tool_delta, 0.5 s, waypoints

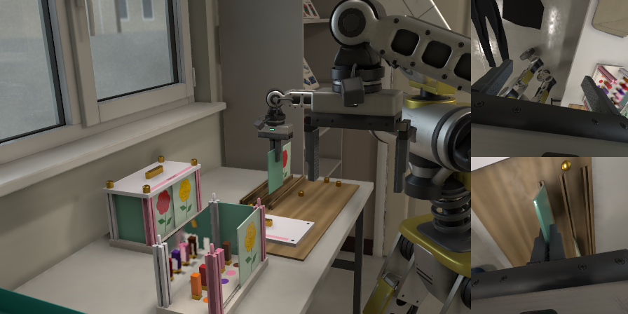R 119 451 1535, -1 100 1, -86 -1 51, 3. L 157 213 617, 0 100 0, -86 0 51, 110. Base. Camera 626, -1 28 96, 100 4 0

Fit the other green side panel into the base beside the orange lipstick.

R678520419500499541497 L500500500
